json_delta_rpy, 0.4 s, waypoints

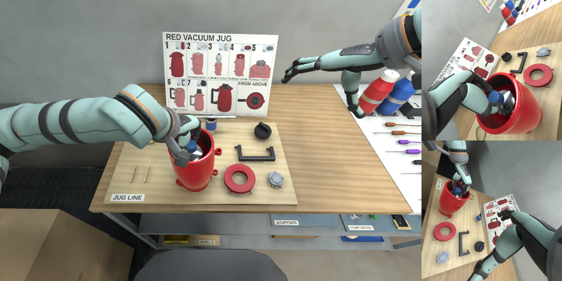R 388 -202 1183, 0 0 -100, 71 71 0, 81, tips 13 -32 89, 18 110 89, 3 111 91. L 380 48 1050, 1 0 -100, -86 51 -1, 12, tips 13 -22 104, 13 -56 105, 6 -37 53. Base. Head 0 48. Camera 109 -1 1419, 61 0 -79, 0 -100 0

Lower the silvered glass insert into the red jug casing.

{"right": {"position": {"x": 0.0, "y": 0.1, "z": 0.0}, "thumb": {"thumb_x": 0.0, "thumb_y": -0.2, "thumb_z": -0.3}, "middle": {"middle_x": 0.0, "middle_y": 0.5, "middle_z": -0.9}}, "left": {"position": {"x": -1.5, "y": -1.2, "z": -7.9}, "grip": 0.00, "thumb": {"thumb_x": 3.1, "thumb_y": -26.2, "thumb_z": -9.9}, "index": {"index_x": 4.7, "index_y": 25.2, "index_z": -10.1}, "middle": {"middle_x": 0.0, "middle_y": 0.0, "middle_z": -0.1}}, "base": {"forward": 0.1, "left": 0.0, "turn_left": 0.0}}
